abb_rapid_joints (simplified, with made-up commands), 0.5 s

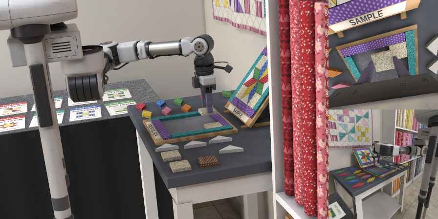R joints -78 92 85 114 86 94 -35, 659 159 70, 0 0 -100, -3 -100 0, 54. Torso joints 569. Base. Camera 178 -1639 619, 17 94 -28, 97 -20 -9
MoveAbsJ [-78.0,92.2,84.8,114.3,85.9,93.8,-34.9], v10, fine, tool0;
g_MoveTo 53.6;
Set_torso [569.0];
Set_base [0.0,0.0,0.0];

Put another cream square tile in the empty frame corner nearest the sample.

MoveAbsJ [-83.1,90.0,86.8,107.5,89.3,93.0,-23.9], v200, fine, tool0;
g_MoveTo 49.7;
